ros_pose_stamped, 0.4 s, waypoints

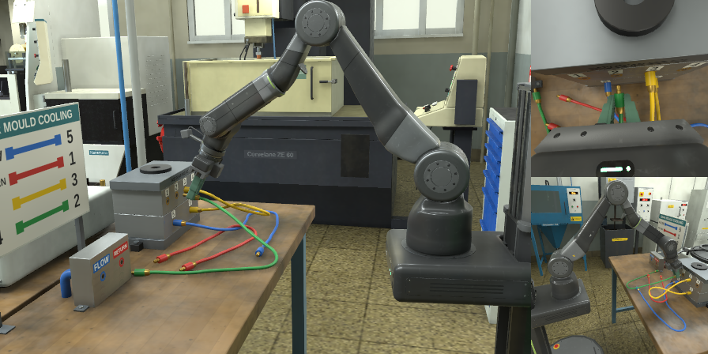R 694 -167 131, 45 -5 -89, -12 -99 0, 16. Base. Camera 278 1255 527, 14 -96 -23, -99 -14 -3
pose: {position: {x: 0.6943, y: -0.1672, z: 0.1309}, orientation: {x: 0.972, y: -0.057, z: 0.230, w: 0.011}}
gripper: {position: 0.0164}
base: {forward: 0.0000, left: 0.0000, turn_left: 0.000}

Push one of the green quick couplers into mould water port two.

pose: {position: {x: 0.6946, y: -0.1655, z: 0.1310}, orientation: {x: 0.972, y: -0.056, z: 0.229, w: 0.011}}
gripper: {position: 0.0000}
base: {forward: -0.0001, left: 0.0000, turn_left: 0.000}
